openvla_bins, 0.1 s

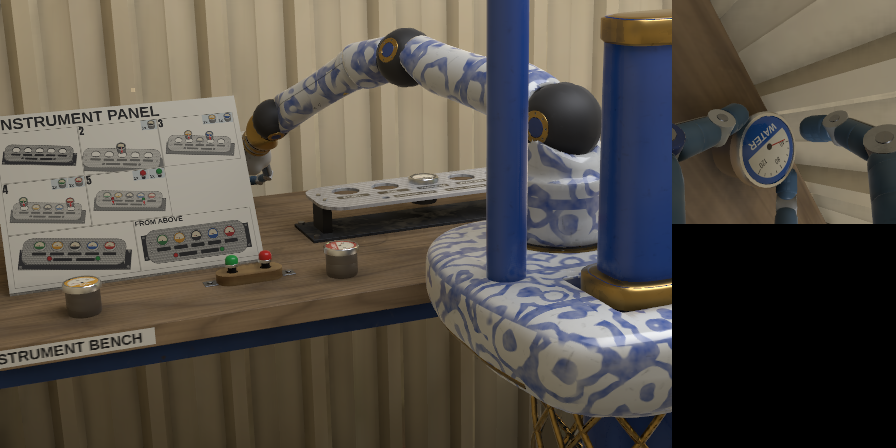R -209 -102 2156, -37 36 86, 62 -60 51, 50, tips 0 -38 147, 19 11 142, -33 22 146. Base. Camera 554, -4 -96 -28

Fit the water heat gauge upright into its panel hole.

133 115 123 128 123 127 62 128 128 128 128 128 128 128 128 128 128 128 128
